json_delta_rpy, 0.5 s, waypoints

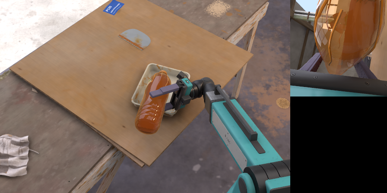R 566 -85 179, 33 93 19, 6 18 -98, 88. Camera 7 641 1343, 40 -49 -77, -76 -65 2

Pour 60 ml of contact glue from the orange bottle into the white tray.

{"arm": {"position": {"x": -0.4, "y": 0.8, "z": 0.4}, "rotation": {"roll": -0.2, "pitch": -0.2, "yaw": 0.0}, "grip": 0.67}}
